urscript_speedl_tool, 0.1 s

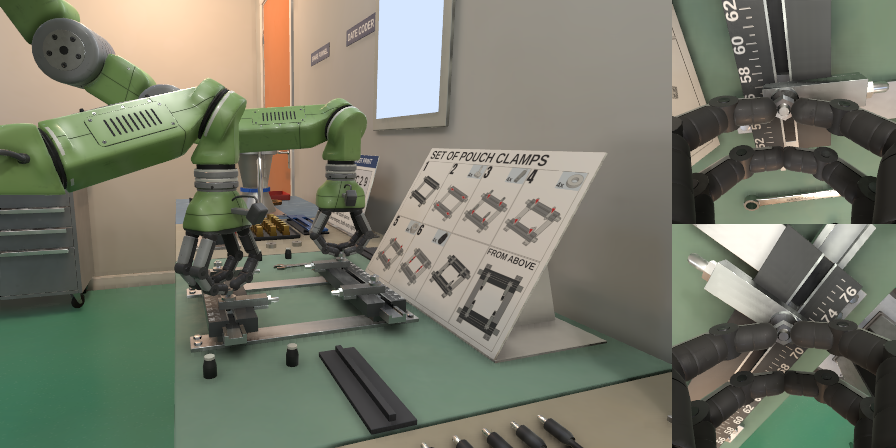R -166 214 626, 0 100 0, -56 0 -83, 7, tips 18 -11 130, 18 12 131, -18 6 129, -18 -6 129. L 9 216 857, 0 100 0, -98 0 -20, 8, tips 18 12 130, 18 -13 130, -18 -6 130, -18 6 130. Base. Camera 273, 0 18 98, 100 -1 0

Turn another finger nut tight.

speedl(in_tool([0.003, -0.035, 0.000, -0.01, 0.00, 2.04]), a=5) # right
rq_move(255) # right
set_thumb([0.000, 0.000, 0.000]) # right
set_index([0.000, 0.000, 0.000]) # right
set_middle([0.000, 0.000, 0.000]) # right
set_ring([0.000, 0.000, 0.000]) # right
speedl(in_tool([0.006, -0.038, 0.000, -0.02, 0.01, 2.03]), a=5) # left
rq_move(255) # left
set_thumb([0.000, 0.000, 0.000]) # left
set_index([0.000, 0.000, 0.000]) # left
set_middle([0.000, 0.000, 0.000]) # left
set_ring([0.000, 0.000, 0.000]) # left
set_base([0.000, 0.000, 0.00])
